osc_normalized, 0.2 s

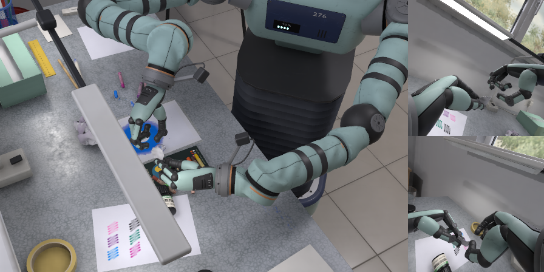R 643 -222 182, 31 25 -92, 87 -47 16, 7, tips 14 25 91, 15 53 92, 5 36 62. L 655 -198 156, -44 -87 -24, -86 48 -16, 0, tips 12 -37 105, 13 -46 106, 5 -38 53. Camera 1223 18 963, -62 -15 -77, -28 96 4

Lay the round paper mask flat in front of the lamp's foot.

[0.000, 0.000, 0.000, 0.000, 0.000, 0.000, 0.83, 0.000, 0.000, 0.000, 0.000, 0.000, 0.000, 0.000, 0.000, 0.000, -0.007, -0.014, -0.006, 0.000, 0.000, 0.000, 1.00, 0.000, 0.000, 0.000, 0.000, 0.000, 0.000, 0.000, 0.000, 0.000]
